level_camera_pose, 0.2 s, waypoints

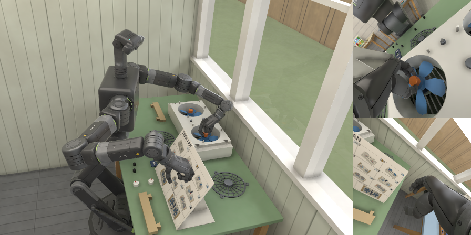R 61 858 887, 0 100 0, 97 0 25, 47, tips 15 16 124, 24 77 126, 6 77 125, -10 40 66, -22 39 59. L 252 1107 1559, 0 100 -1, 96 0 28, 24, tips 13 -27 124, 24 -66 126, 6 -65 125, -10 -43 56, -22 -42 50. Base. Camera 2006, 4 54 84, 100 -6 0
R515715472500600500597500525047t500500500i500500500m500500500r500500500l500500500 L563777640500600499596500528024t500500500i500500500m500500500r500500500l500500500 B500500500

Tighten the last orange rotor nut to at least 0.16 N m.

Rt500500501l500500498 L563777640500600500596500529025t500501500i500499500m500499500r500501501l501500500
